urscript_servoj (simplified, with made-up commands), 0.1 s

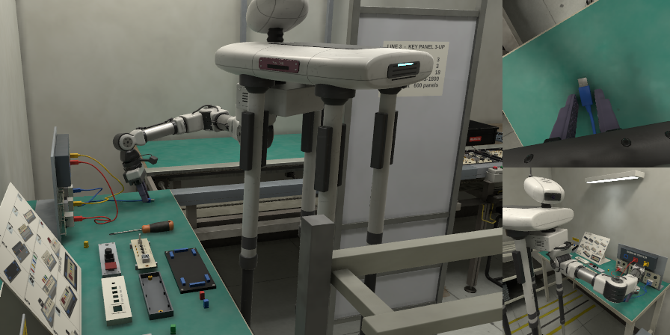R joints 26 88 -100 105 96 -96 -146, 631 165 18, -23 -22 -95, -70 71 1, 25. Torso joints 625. Base. Camera -837 1259 677, 63 -72 -28, -75 -66 3
servoj([0.4605, 1.5418, -1.7396, 1.8277, 1.6825, -1.6757, -2.5524])
rq_move(198)
set_torso([0.625])
set_base([0.000, 0.000, 0.0000])

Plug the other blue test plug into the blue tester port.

servoj([0.4603, 1.5378, -1.7429, 1.8272, 1.6765, -1.6724, -2.5523])
set_base([0.000, 0.000, 0.0004])
